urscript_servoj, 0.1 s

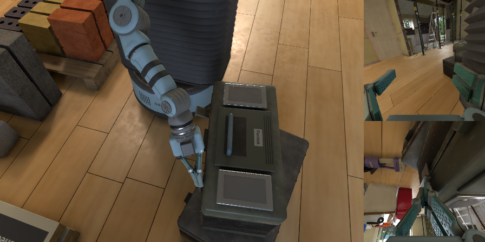R joints 0 49 50 -142 31 -136, 326 -663 439, 40 -45 -80, 85 50 15, 0. L joints -33 33 72 -19 61 -153, 250 291 497, 80 -59 -6, -59 -79 -16, 120. Torso joints 59. Camera 401 -923 1112, -22 53 -82, 94 34 -4
servoj([0.0043, 0.8508, 0.8764, -2.4870, 0.5416, -2.3812]) # right
rq_move(255) # right
servoj([-0.5771, 0.5723, 1.2581, -0.3393, 1.0685, -2.6690]) # left
rq_move(0) # left
set_torso([0.059])

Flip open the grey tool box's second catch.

servoj([0.0415, 0.8026, 0.7843, -2.5085, 0.4672, -2.5347]) # right
servoj([-0.5879, 0.5762, 1.2866, -0.3391, 1.0424, -2.6671]) # left
set_torso([0.058])
